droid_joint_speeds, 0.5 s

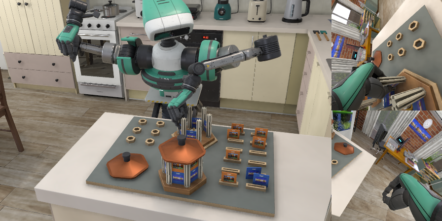R joints 147 79 -84 116 -85 105 -137, 399 -325 287, 0 0 -100, 99 -12 0, 0, tips 13 40 123, 18 50 125, 6 44 68, -10 41 60, -22 40 55. L joints -32 122 54 124 87 -51 1, 509 165 85, 30 30 -90, -55 83 9, 0, tips 15 -38 125, 16 -54 126, 7 -45 65, -10 -42 58, -22 -41 53. Torso joints 184. Base. Camera 1543 412 718, -85 -25 -47, -27 96 -3

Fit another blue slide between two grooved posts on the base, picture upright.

[0.00, 0.00, 0.00, 0.00, 0.00, 0.00, 0.00, 1.00, 0.000, 0.000, 0.000, 0.000, 0.000, 0.000, 0.000, 0.000, 0.000, 0.000, 0.000, 0.000, 0.000, 0.000, 0.000, 0.00, 0.00, 0.00, 0.00, 0.00, 0.00, 0.00, 0.95, 0.000, 0.011, 0.000, -0.002, -0.013, 0.000, 0.000, 0.003, 0.009, 0.001, 0.001, 0.009, 0.000, 0.001, 0.003, 0.000, 0.000, 0.000, 0.000]
